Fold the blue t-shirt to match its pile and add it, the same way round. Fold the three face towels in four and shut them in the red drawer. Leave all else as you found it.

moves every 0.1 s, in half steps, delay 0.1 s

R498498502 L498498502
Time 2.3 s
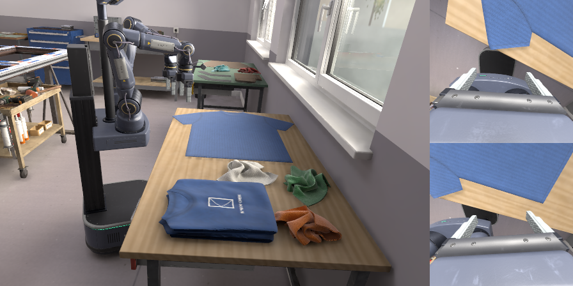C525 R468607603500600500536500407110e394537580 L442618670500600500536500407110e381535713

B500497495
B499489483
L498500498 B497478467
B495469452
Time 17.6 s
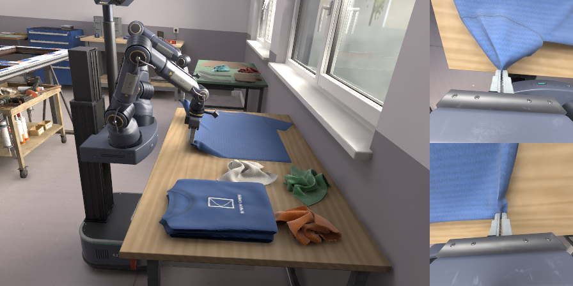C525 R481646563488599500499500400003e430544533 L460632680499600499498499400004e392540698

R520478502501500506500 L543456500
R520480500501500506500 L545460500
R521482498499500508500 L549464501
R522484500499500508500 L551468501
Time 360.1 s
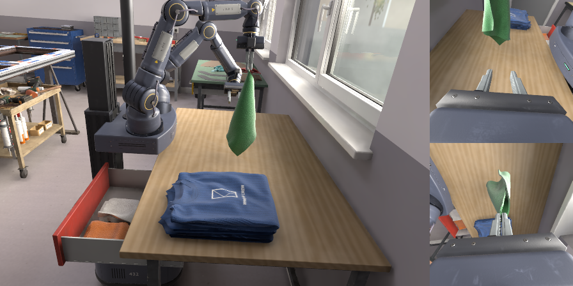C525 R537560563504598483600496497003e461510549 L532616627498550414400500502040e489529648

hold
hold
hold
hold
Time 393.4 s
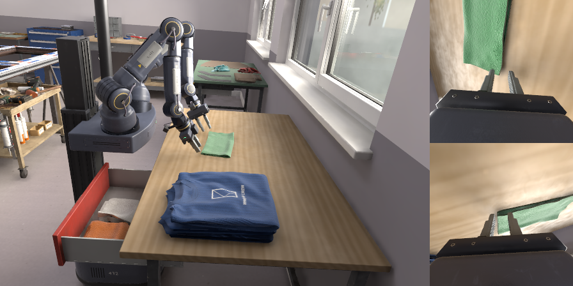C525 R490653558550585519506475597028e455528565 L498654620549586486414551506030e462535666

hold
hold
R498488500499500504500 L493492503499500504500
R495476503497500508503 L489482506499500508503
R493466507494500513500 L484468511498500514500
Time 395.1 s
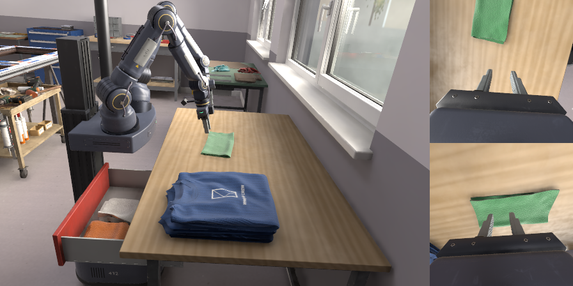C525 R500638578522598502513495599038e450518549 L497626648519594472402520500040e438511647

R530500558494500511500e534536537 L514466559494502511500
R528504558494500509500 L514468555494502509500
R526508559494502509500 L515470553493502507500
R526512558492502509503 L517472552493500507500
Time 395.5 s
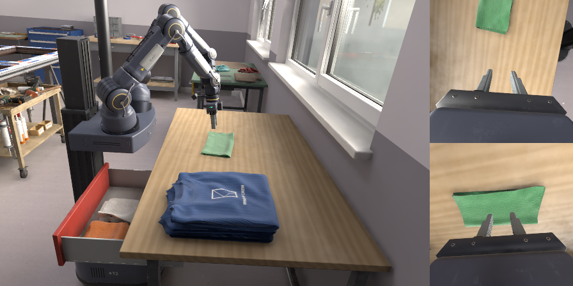C525 R507638592512599497513501599038e457525557 L501618662510594466401510500040e443514650

R526514559494500509500 L518474550493500507500
R526518561494500509500 L518476550495502507500
R525522563494500509500 L519478550495502507500e542536518
R524522559495500507500 L519482544493502507500
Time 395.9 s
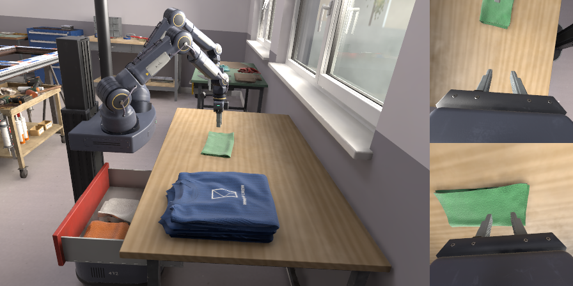C525 R514641606505600492514508599041e464537567 L505613674504592462400505501040e449519655

R518518548495500505500 L514486533495502505500
R510512532497500504500 L510490522497500504500
R503506515 L503494509
hold
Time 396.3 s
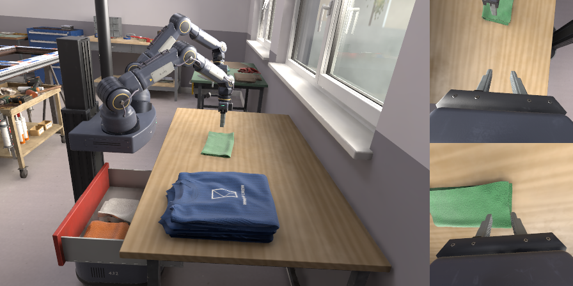C525 R518645617500599488513512598041e468551575 L509610682499591458400500502040e455525659

hold
hold
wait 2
L499498496
R500496498
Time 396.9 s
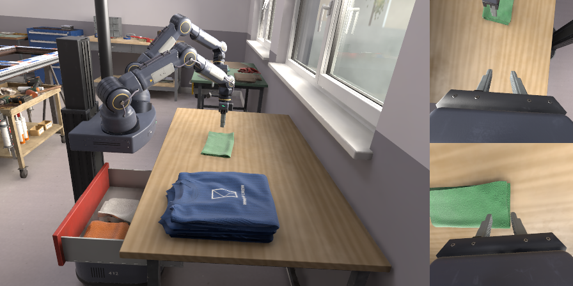C525 R518646617500599488513512598041e468551576 L509610682499591458400500502040e455525659

hold
hold
R496506499
R494512501
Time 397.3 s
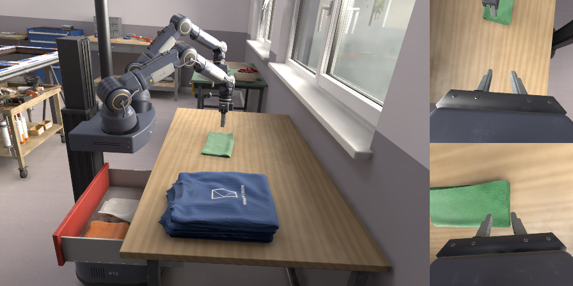C525 R519646617500599488513512598041e468552576 L509610682499591458400500502040e455525659

R491520503498498502500
R491524504
R493526505498498502500
R496526501
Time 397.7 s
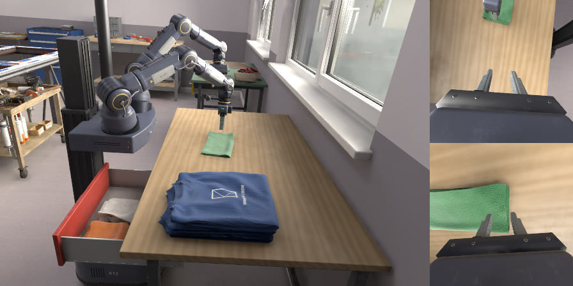C525 R517651618499599487512513598041e468554577 L509610682499591458400500502040e455525659

R496528499
R496528497
R498522498
R498516498
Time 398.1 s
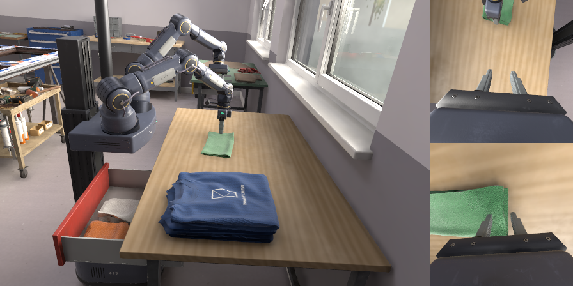C525 R517657618498599486511514598041e469559579 L509610682499591458400500502040e455525659

R498506498
R498502498
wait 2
R499498496500500500494
R497498493498500500488
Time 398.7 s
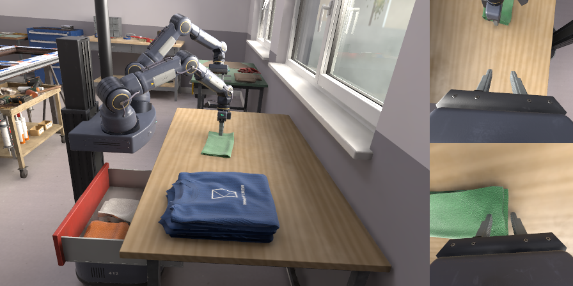C525 R517659618498599486512514598041e470560579 L509610682499591458400500502040e455525659

R497498493
R497500493498500500490
R497500493
R497500493498500502492
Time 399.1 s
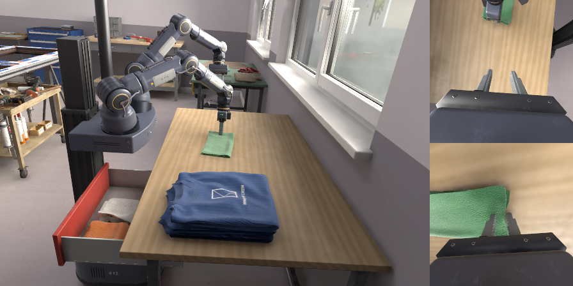C525 R517658617499599485512515598024e469560579 L509610682499591458400500502040e455525659

R497500491
R497500491498500500494
R497500491498500500500
R497500491498500500495
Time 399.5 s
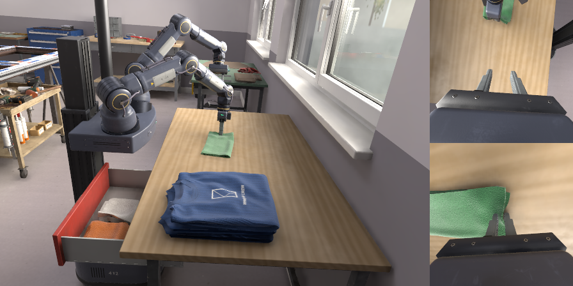C525 R517658616498599483511517598013e469560579 L509610682499591458400500502040e455525659

R497502491
R497502491498500500495
R497502491498500502495
R497504491498500502500
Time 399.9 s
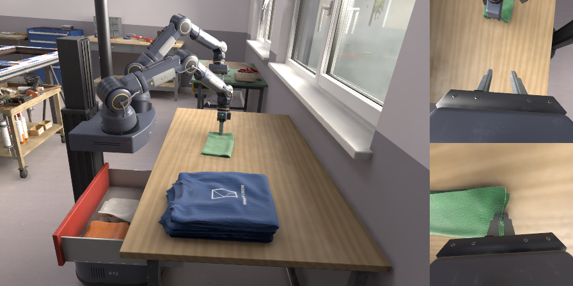C525 R517658615498598482512518598009e469559579 L509610682499591458400500502040e455525659

R497504493
hold
hold
R497498495502500500500
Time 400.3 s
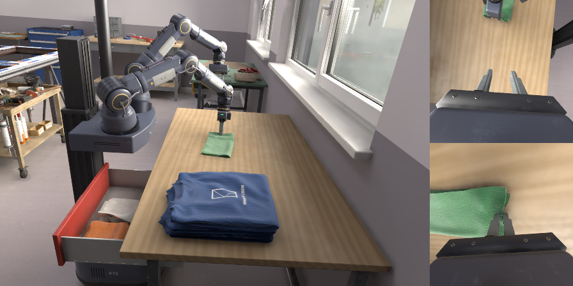C525 R517658615498598481511519598009e469560579 L509610682499591458400500502040e455525659

R497490495504500499500
R499482496508500499500
R497476493510500500500
R497470491511500498500e495464481
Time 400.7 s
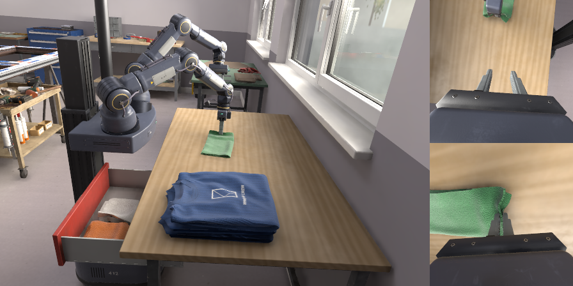C525 R517655614498599486511514598005e470555575 L510610682499591458400500502040e455525659

R496470489511500498500
R498468487513500498490
R497468485512500500500 L498498498
R497466481513500498500
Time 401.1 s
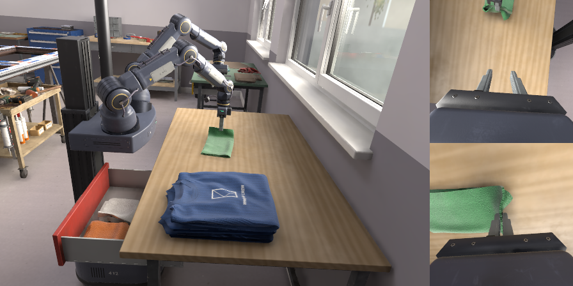C525 R516649612499600494512506599005e469548571 L509610682499591458400500502040e455525659

R496466477514500499500
R495466473516500499500
R495466469516500499500
R496470467514500499500
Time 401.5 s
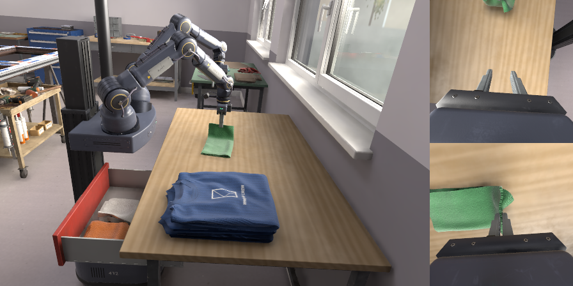C525 R516642607501600505512495599005e468540562 L510610682499591458400500502040e455525659

R494472464514500499500
R495478462516500499500
R495482459516500499500
R494484456516500499500
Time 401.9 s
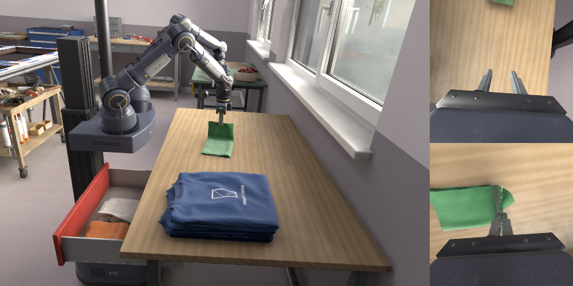C525 R515637599502599516512484598005e467533549 L509610682499591458400500502040e456525659

R494484452516500499500
R493488450516500499500
R493492448516500499500
R493498450516500499500
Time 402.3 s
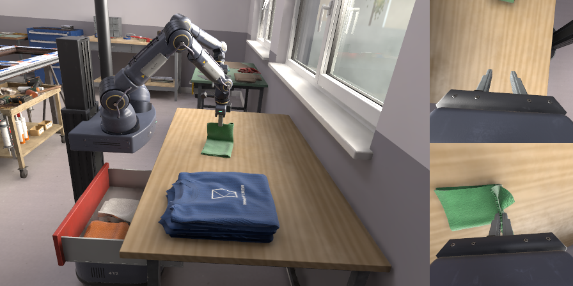C525 R514634589503596528511472595004e465529535 L510610682499591458400500502040e456525659

R494502452516500499500e496502440
R494508452516500499500e499508439
R493514450516500499500e503520427
R492518452516500499500e505530418
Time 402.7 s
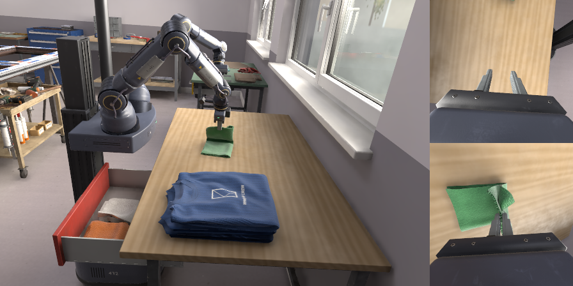C525 R513636578504592539511461591004e464529521 L509610682499591458400500502040e456525659

R495518459516500499500e504536419
R495520462514498499500e503540425
R496522467513500498500e502542433
R495522471513500498500e501544437
